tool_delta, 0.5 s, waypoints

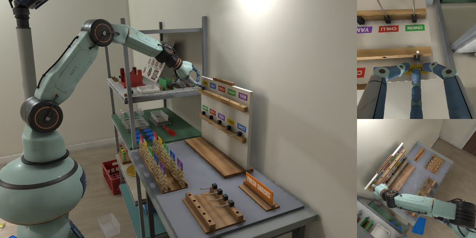R 99 266 1422, 70 64 33, -2 -44 90, 22, tips 0 -25 147, 20 11 146, 8 -5 130. Base. Camera 636, -1 31 95, 100 4 0

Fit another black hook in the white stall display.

R486433457500500500501i500500500m500500500 B501500500
